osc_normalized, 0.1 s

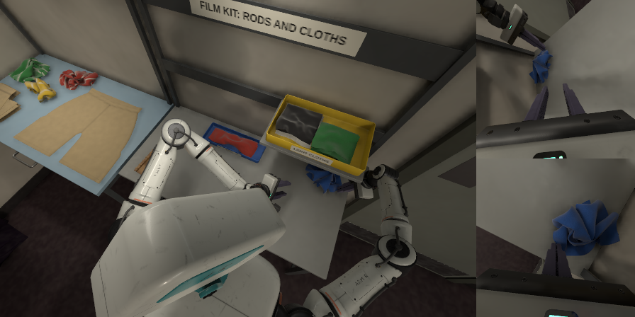R 616 -340 26, 7 23 -97, 92 37 16, 2. L 467 -103 119, 61 -42 -67, -74 0 -67, 39. Base. Camera 79 -79 973, 44 22 -87, 44 -90 -1

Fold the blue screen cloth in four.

[-0.040, -0.006, 0.031, 0.021, 0.001, -0.010, 1.00, 0.000, 0.000, 0.000, 0.000, 0.000, 0.000, 0.40, 0.000, 0.000, 0.000]
